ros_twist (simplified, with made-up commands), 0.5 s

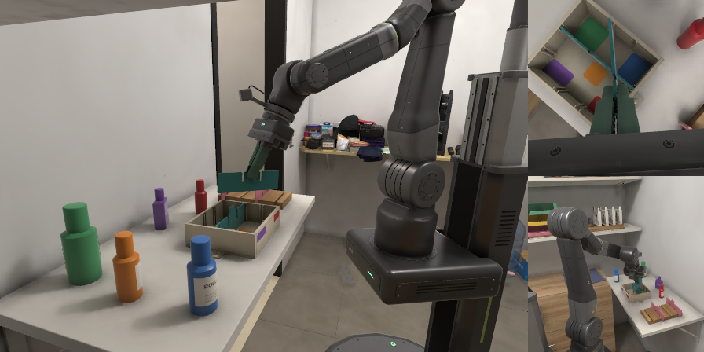R 469 54 124, 44 15 -89, 33 -94 0, 2. Camera 517 708 284, -11 -96 -25, -99 11 0

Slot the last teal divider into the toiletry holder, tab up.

twist: {linear: {x: 0.009, y: 0.089, z: -0.020}, angular: {x: 0.03, y: -0.03, z: 1.25}}
gripper: {position: 0.000}
